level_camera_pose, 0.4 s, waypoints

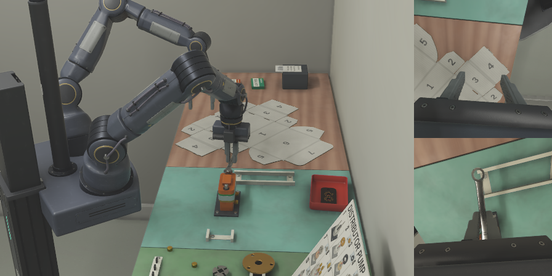R 51 948 1742, -1 100 0, 97 1 -24, 11. L -45 868 1982, 0 100 0, -100 0 10, 65. Base. Camera 1911, -1 45 89, 100 3 0
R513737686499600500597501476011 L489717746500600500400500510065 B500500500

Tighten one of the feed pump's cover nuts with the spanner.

R518737683500600500585500447000
